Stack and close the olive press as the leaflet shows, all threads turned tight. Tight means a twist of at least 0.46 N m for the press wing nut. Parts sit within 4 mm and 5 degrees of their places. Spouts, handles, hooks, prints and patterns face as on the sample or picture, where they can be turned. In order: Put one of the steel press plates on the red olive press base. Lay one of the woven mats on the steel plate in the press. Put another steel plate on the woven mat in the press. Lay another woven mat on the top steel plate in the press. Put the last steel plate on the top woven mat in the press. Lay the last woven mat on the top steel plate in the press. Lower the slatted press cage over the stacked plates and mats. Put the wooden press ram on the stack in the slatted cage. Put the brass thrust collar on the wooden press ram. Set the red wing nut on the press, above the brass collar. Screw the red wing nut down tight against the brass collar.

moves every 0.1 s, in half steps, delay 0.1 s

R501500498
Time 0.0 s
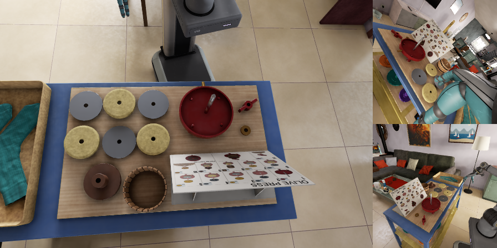C571 R461642401500600500531500405081t513490603i518589604m503590605e492615488

B503497496
B511488484
B522475469
B531464456
B537457448
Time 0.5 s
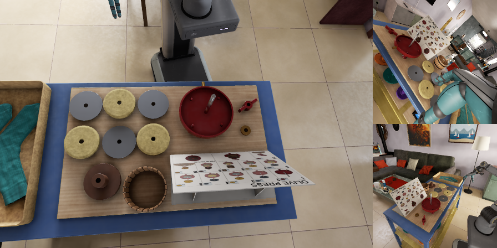C571 R450642397500600500524500403081t513490603i518589604m503590605e487615480

B538455445
B535458449
B529466458
B520477471
B509490486
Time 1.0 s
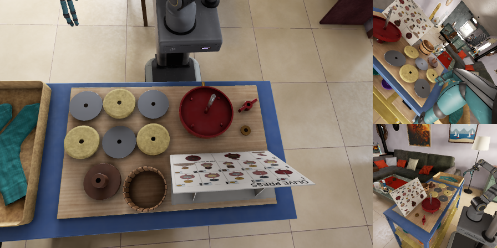C571 R424642390500600500509500400081t513490603i518589604m503590605e475615468

hold
hold
hold
hold
hold
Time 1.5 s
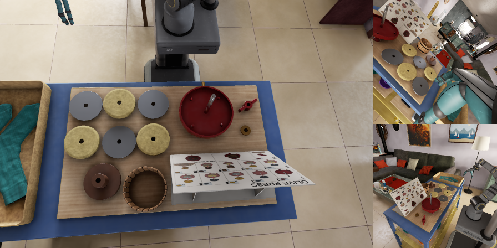C571 R422642390500600500508500400081t513490603i518589604m503590605e473615467

R504496495502502501500
R510486489503508503500
R524472477504516506500e521482495
R537460464505526508500e532474493
R547452449506538513500e545466489
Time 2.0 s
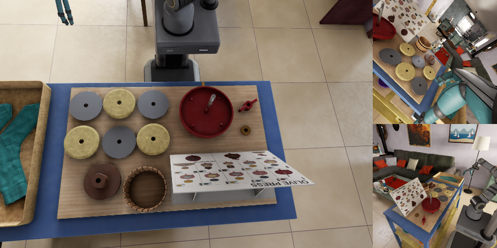C571 R424640388498600501502501400081t513490603i518589604m503590605e475613466

R554450435506550519500e561456480
R561454416501558526500e573452469
R569468400496560528500e581450459
R578490382489558530500e584452446
R584520369484552526500e582456434
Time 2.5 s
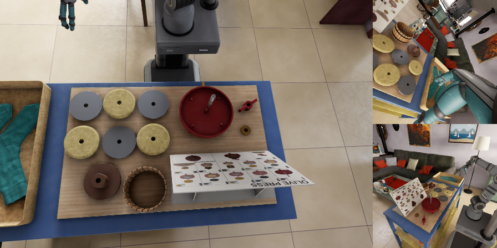C571 R438630371482598506462499408081t513490603i518589604m503590605e491602459

R592554361480542520500e576464421
R595590363478532513500e566472413
R600624373479524505500e555480409
R600650390481516493500e542488409
R601664411485510484500e530496413
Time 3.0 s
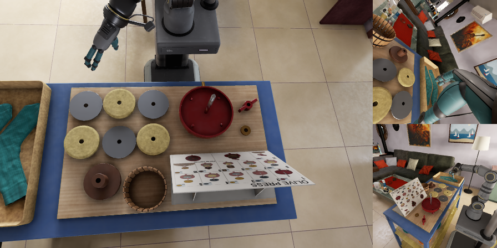C571 R457649344473596498442483421081t513490603i518589604m503590605e505596441

R596666437487506476500
R589656460491504471500
R578634480494504470500
R563604491496502475500
R544570497498502482500
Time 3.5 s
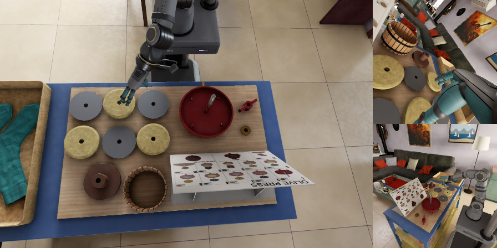C571 R476679335491599493436489424081t513490603i518589604m503590605e508597427

R523538500500500489500
hold
hold
hold
hold
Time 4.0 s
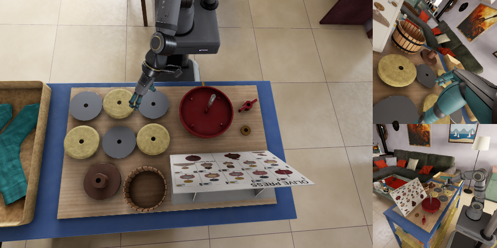C571 R479684335496600493436492424081t513490603i518589604m503590605e508598425

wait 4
R499518497t500504501i500497501m500496500
R497538497t500509501i500491501m500491500
R497566497t500506501i500493501m500499500
R497580497500502500500t500512502i500492501m500495500
R499580497t500502500i500499500m500498500
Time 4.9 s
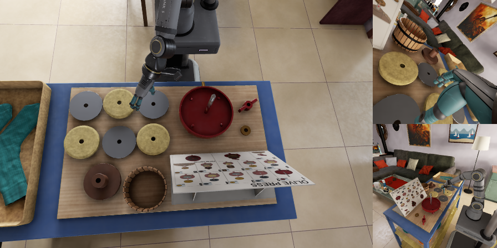C571 R479691335495600493436492424074t513497605i518581606m503585605e509599419

R501566498t500503500i500497500m500495500
R500542500t500500499m500495500
R500520500501500498500t500510500i500494500
Rt501527498i500483500m500490499
Rt500503500i500499500m500498500
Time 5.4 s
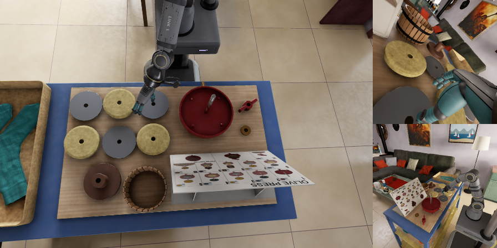C571 R479702335496600494435492424062t513503605i518577606m504578605e510602413

Rt500491499i500506499m500501500
hold
hold
Rt500496500
R499508497502500501500
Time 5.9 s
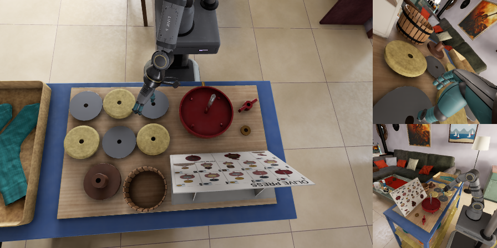C571 R479702334496600494435493424063t513502604i518577605m503577605e510602413

R499522497
R501530498
hold
R500510500
hold
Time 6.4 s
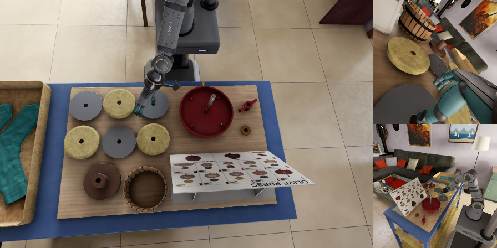C571 R479706334496600495435493424064t513501605i518577605m503577605e511603409

R498506499
R498518499
R498528499
R500534500
R500528500
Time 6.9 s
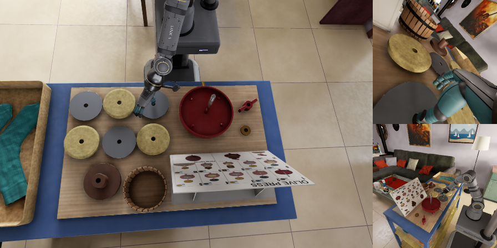C571 R479709334496600495435493424064t513501605i518577605m503577605e512604407

R500518500
hold
hold
Rt500506500i500493500m500494500
R501502498t499511500i500488500m500489500
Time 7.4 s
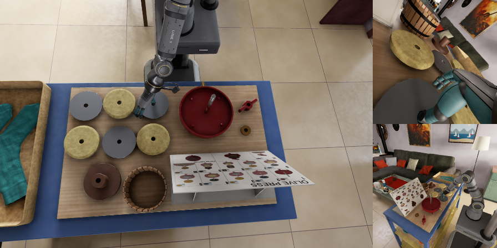C571 R479712334496600495435493424064t513501604i518577605m503577605e512606405

Rt499512500i500487500m500488500
Rt499513500i500495500m500495500
Rt500504500i500499500m500500499
Rt501512500i500495500m500498500
Rt501519499i500489499m500495499
Rt501522498i500488498m500494499
Rt501522498i499488498m500493499
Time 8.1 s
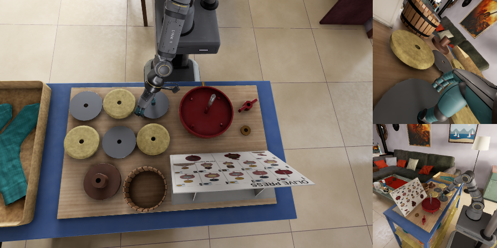C571 R479712335497600495435494424050t513505604i518566605m503567605e512606405

Rt501523498i499488498
R499498497
R499494497
R499482497
R499468497
R501454498500500500500
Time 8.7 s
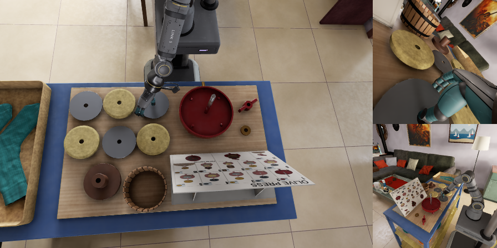C571 R479711334496600495435494424049t513505605i517566605m503567605e512605405

R500448500
R500452500
R500468500
hold
hold
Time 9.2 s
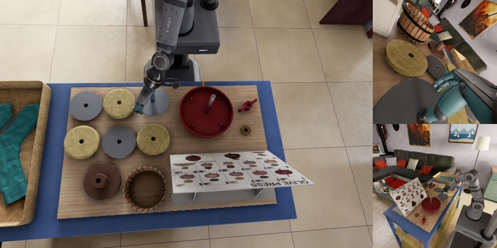C571 R479702334496600495435493424049t513505605i517567605m503567605e511602412

hold
hold
hold
hold
R499500502
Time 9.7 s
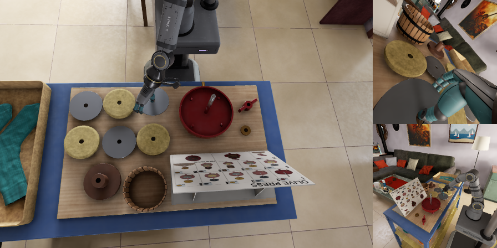C571 R479702334496600495435493424049t513505605i517567605m503567605e511602412

R499502502
hold
hold
hold
R506484502503512499500
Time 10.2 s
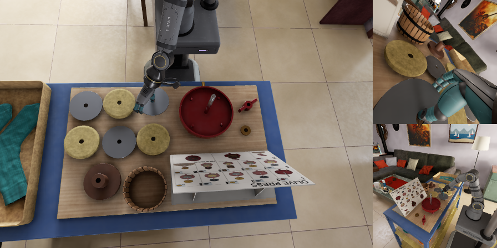C571 R479702334496600495435493424049t513505605i517567605m503567605e511602412

R514468503503524499500
R526450505503538499500
R535442509503548499500
R545442510503556497500
R551450512503558497500
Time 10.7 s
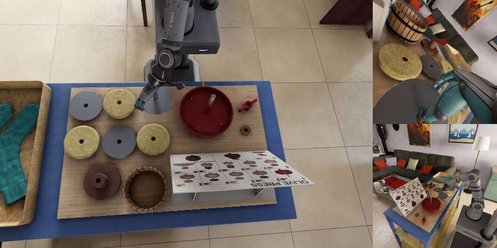C571 R483694335495600497420494440049t513505605i517567605m503567605e511600416

R559464513503558497500
R565478513505558498500
R573490516503560497500
R577502518503560497500
R575508517503556497500
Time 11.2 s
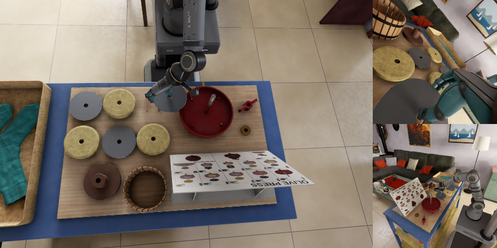C571 R496689338496600500402497478049t513505605i517567605m503567605e516602413

R569514515503550497500
R552520510501538496500
R535526509501526496500
R518532504501514498500
R508534503
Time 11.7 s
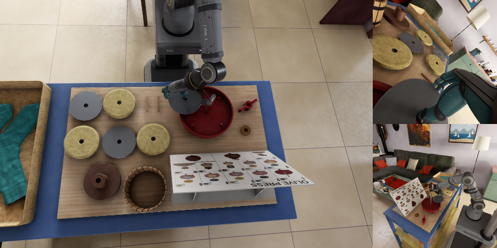C571 R508692341498600502400498507049t513505605i517567605m503567605e521605407

R500524500
R498512499
hold
hold
hold
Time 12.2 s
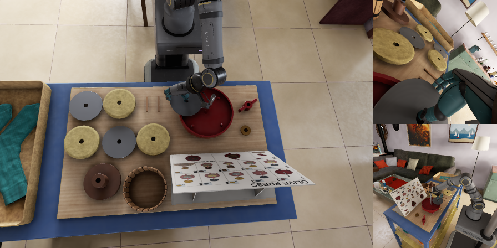C571 R509697341498600503401498510049t513505605i517567605m503567605e522607404

hold
hold
R498496499
Rt500522497
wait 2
Rt500511499i500494499m500497499
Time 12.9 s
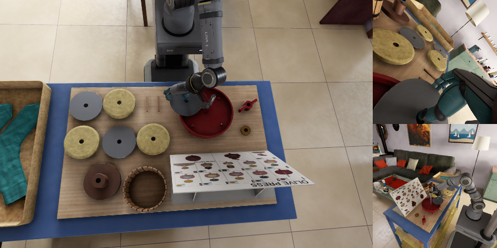C571 R509697341498600503401498510049t513505605i517567605m503567605e522607404

Rt501500500i500499500m500499500
Rt500499500i500501500m500501500
Rt500499500i500501500m500502500
Rt500499500i500502500m500502500
Rt500498500i500503500m500503500
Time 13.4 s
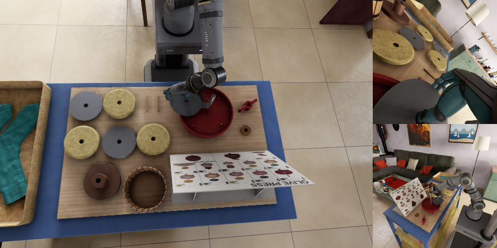C571 R509697341499600503401498510054t513503604i517568605m503569605e522607404

Rt500495500i500508500m500507500
Rt500497500i500507500
Rt500501500
Rt500503500i500501500
hold
hold
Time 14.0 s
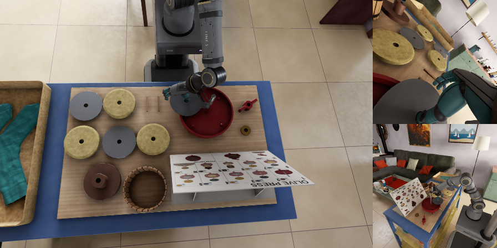C571 R509697341499600503401498510062t513502604i518576605m503576605e522607405

R498498499498500495500
R496494500497500484500
R492490499496500471500
R489486500494500459500
R489484500492502452500
R489484502491502450500
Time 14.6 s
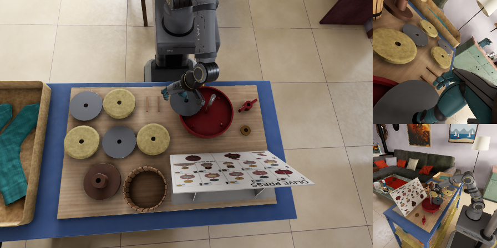C571 R508695341515599500402515510062t513502604i518576605m503576605e518605407

R486490503492504448500t500506500i500494500m500495500
R480498508488508445500t500512500i500488500m500489500
R476508514488514440500t500512500i500488500m500488500
R472514517485518437500t500511500i500488500m500488500
R472518519486522435500t500510500i500489500m500488500
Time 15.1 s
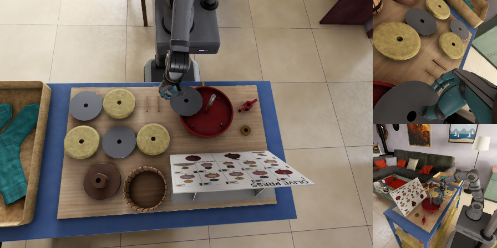C571 R506694343552585491416553512040t513513604i517565605m503565606e510601414

R472518517484522434500t500510500i500495500m500494500
R472518517484522432500t500503500i500495500m500495500
R477520517484520434500t500503500
R486518514482520434500t500503499i500497499m500497499
R501516509477518434500t501514496i500491497m500494498
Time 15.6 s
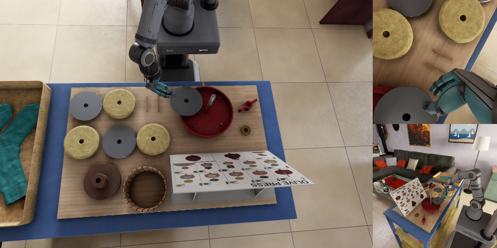C571 R501697346584546472456589515020t513522604i517555605m503555606e500602413

R511512504475518435500t500501500i500499500m500499500
R516510502475516440500t500507498i500495499m500497499
R522508498477514451500t499495502i500504502m500502501
R529506491483510464500
R535504487489506479500i500504501
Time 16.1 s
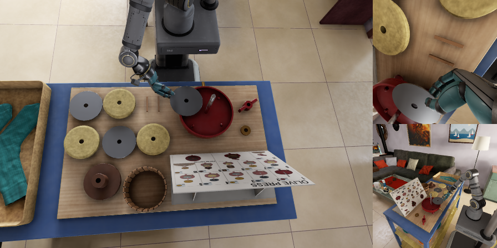C571 R505698346591505458495600502015t513526604i517553605m503553605e491607408

R539502482495502490500
R533500485t500505500i500494500m500495500
Rt500506500i500495500
Rt500506500i500494500m500494500
Rt500505500i500494500m500494500
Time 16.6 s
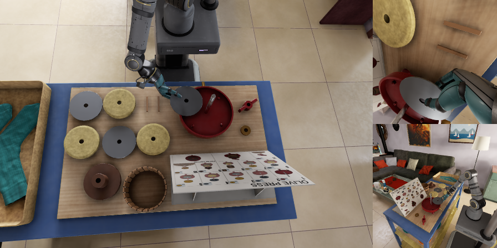C571 R511698344590500457500600500007t512529605i517549606m503549606e491608406

R500500500t500505500i500494500m500494500
Rt500505500i500494500m500494500
Ri500497499m500498499
Rt502515494i499489495m501495497
Rt504529484i498481490m501490494
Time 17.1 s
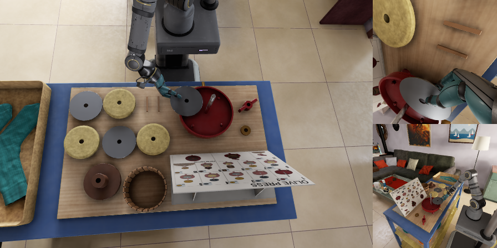C571 R511698344590500457500600500000t512532606i518544606m503545606e491608406

Rt506538475i498476485m501487492
hold
Ri497474484m501486492
R500494500t506536477
R502476501
R504450506
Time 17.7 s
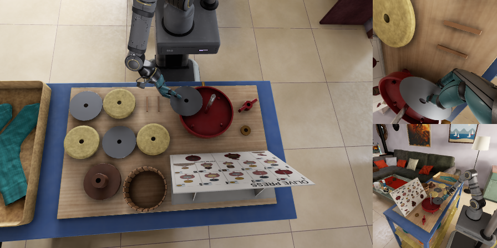C571 R511698344590500457500600500000t513534604i518543606m503544605e492607407

R516422527501498498500
R527402548
R537392567499496497500
R541390573499494497500
R544390576499494497500
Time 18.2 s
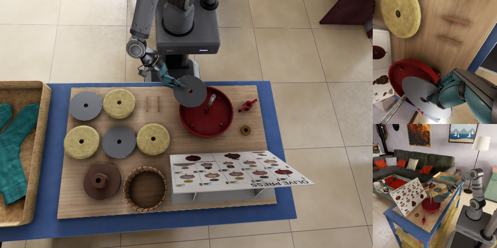C571 R515681352591500458500600501000t513534604i518543606m503544605e502598425

R544392576499494497500
R544392576499494497500
R544392576499494497500
R547390575499494497500
R552394568499494497500
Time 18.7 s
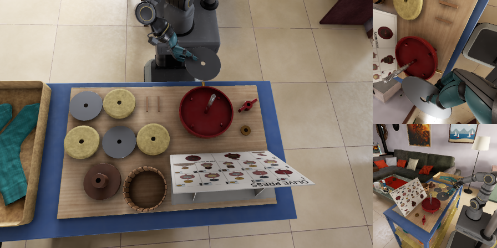C571 R524659368592499461501600500000t513534604i518543606m503544605e517599453

R571412539499492497500
R587438500
R581472449501492496500
R557502410501494496500
R513524383500494496500
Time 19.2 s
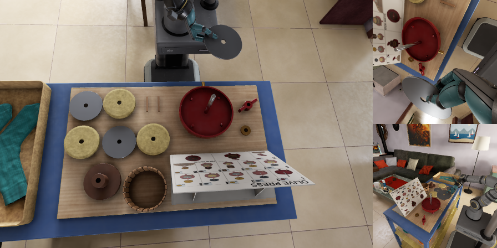C571 R540645371594499465501600500000t513534604i518543606m503544605e519601460

R481536373
R458540371499496497500
R449542372499496497500
R449542379
R453544391498498499500
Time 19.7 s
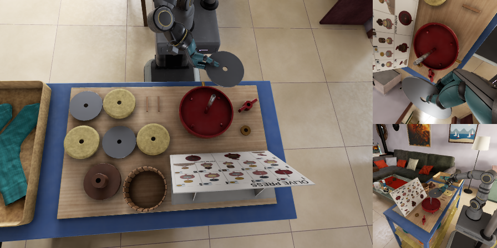C571 R537651349595498469503600500000t513534604i518543606m503544605e510596436

R465548421
R477548451498500499500
R489536477
hold
R499506497
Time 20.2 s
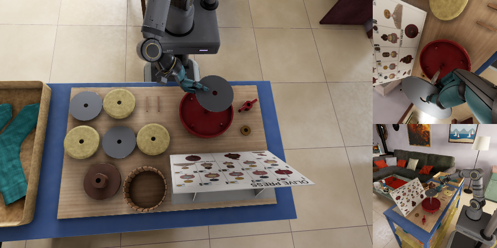C571 R531660333595497470503600500000t513534604i518543606m503544605e502600418

hold
hold
hold
R498502499498500493500
R500504500495500490500
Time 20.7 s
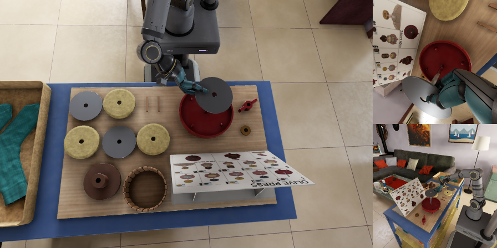C571 R531661333595497470503600499000t513534604i518543606m503544605e502600418

R500508500493500485500
R502508501492500486500
R500510500495500490500
R499514502
R500516500
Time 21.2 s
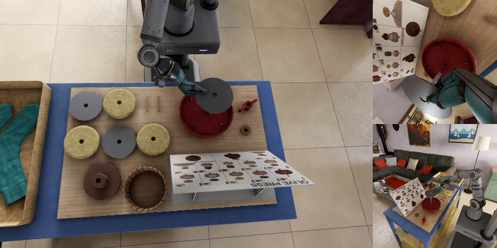C571 R531663333595488470511599496000t513534604i518543606m503544605e500601415

R500516500
R500512500
hold
hold
hold
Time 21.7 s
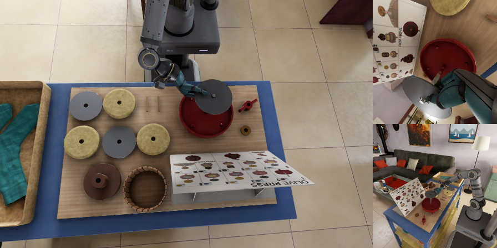C571 R531666333595488470512599496000t513534604i518543606m503544605e500602414

R498522499504500508500
R498546499506500517500
R500570500509500527500
R501580498512500532500
R503586499513500535500
R503586499513500535500
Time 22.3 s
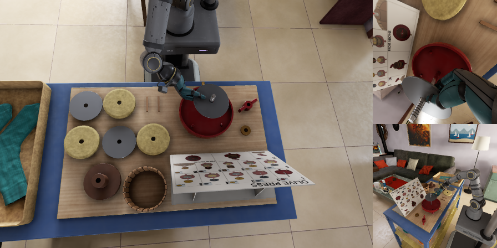C571 R531678333595504470497600501000t513534604i518543606m503544605e500603411

R502582501512500532500
R502572501510500529500t503529484i498479490m501490495
R501546498t501511496i499493497m500496498
R501520498502500511500t500499500i500500499m500501500
R501502498t500499500i500501500m500501500
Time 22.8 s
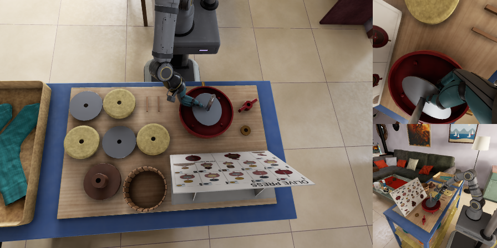C571 R531694333592525471476597508000t513533605i518544606m503544605e502605406

R503494499t500499500i500502500m500502500
Rt500498500i500502500m500502500
R502494501502500501500t500495500i500505499m500505500
R497496501505500510500t500493500i500507499m500508499
R493498502507500522500t500495500i500506498m500507499
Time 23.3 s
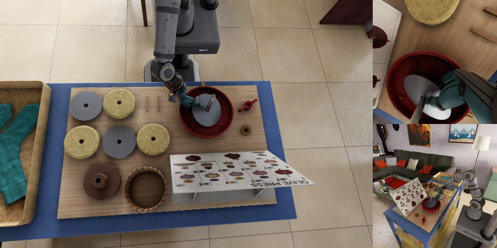C571 R531693333592526471475596508009t513529605i518551606m503550606e502605407

R489498502511500534500m501505499
R484500503513500541500
R483500505515500546500m501500499
R483502505514500548500i500497500m500498499
R486502503516500549500i500496500
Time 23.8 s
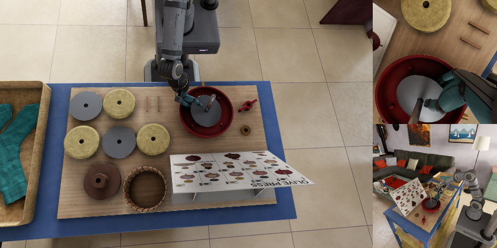C571 R529694334582551475451586516019t513526605i518557605m504557605e508603409

R490504503516502549500i500496500m500497500
R491506501516502549500i500496500m500497500
R493506502516500550500i500496500m500497500
R489508502514500548500m499497500
R486508503514500548500i499497499m499499500
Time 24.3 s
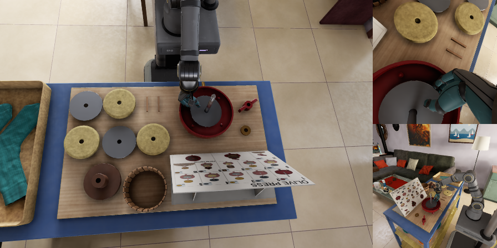C571 R526696335562576481428565524016t513525605i518554605m504554605e513604408

R486508503514500543500
R488508504512500536500
R490506503508500524500
R493504502i500501501m501502501
hold
